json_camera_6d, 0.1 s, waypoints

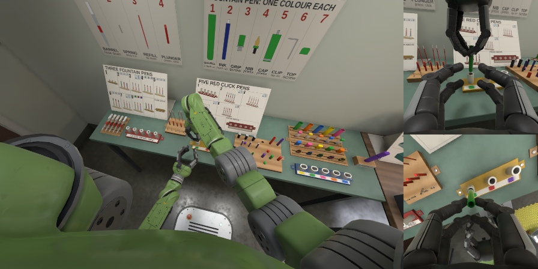R -36 8 835, 0 52 85, 82 49 -30, 8, tips 18 -11 147, 18 13 147, -18 6 145, -18 -6 145. L -59 88 827, 37 -78 50, 93 31 -19, 26, tips 18 21 147, 18 -21 147, -18 -21 147, -18 21 147. Base. Camera 830, 0 -52 -86
{"right": {"position": [-0.036, 0.008, 0.835], "rotation": [0.575, -0.700, 0.424, 0.818, 0.489, -0.303], "gripper": 0.008, "thumb": [0.018, -0.011, 0.147], "index": [0.018, 0.013, 0.147], "middle": [-0.018, 0.006, 0.145], "ring": [-0.018, -0.006, 0.145]}, "left": {"position": [-0.059, 0.088, 0.827], "rotation": [0.007, -0.536, -0.844, 0.931, 0.312, -0.190], "gripper": 0.026, "thumb": [0.018, 0.021, 0.147], "index": [0.018, -0.021, 0.147], "middle": [-0.018, -0.021, 0.147], "ring": [-0.018, 0.021, 0.147]}, "base": [0.000, 0.000, 0.000]}

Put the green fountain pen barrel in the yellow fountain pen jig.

{"right": {"position": [-0.036, 0.009, 0.837], "rotation": [0.588, -0.690, 0.422, 0.809, 0.504, -0.303], "gripper": 0.000, "thumb": [0.018, -0.004, 0.144], "index": [0.018, 0.003, 0.143], "middle": [-0.018, 0.003, 0.144], "ring": [-0.018, -0.003, 0.144]}, "left": {"position": [-0.058, 0.088, 0.827], "rotation": [0.011, -0.540, -0.841, 0.932, 0.311, -0.187], "gripper": 0.027, "thumb": [0.018, 0.021, 0.146], "index": [0.018, -0.021, 0.147], "middle": [-0.018, -0.021, 0.147], "ring": [-0.018, 0.021, 0.147]}, "base": [0.000, 0.000, 0.000]}
